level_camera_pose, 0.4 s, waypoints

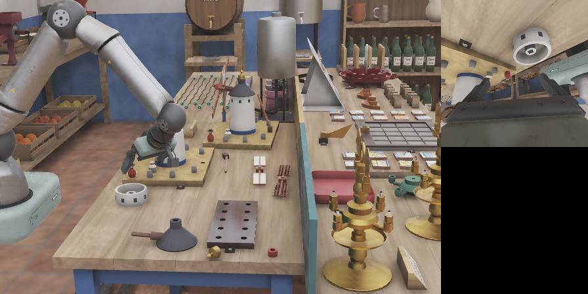R -234 547 1565, -44 73 52, -76 0 -65, 110. Base. Camera 647, -1 31 95, 100 3 0
R441637641456573552424500435110 B500500500

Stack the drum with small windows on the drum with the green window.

R435647632455573552424500435110
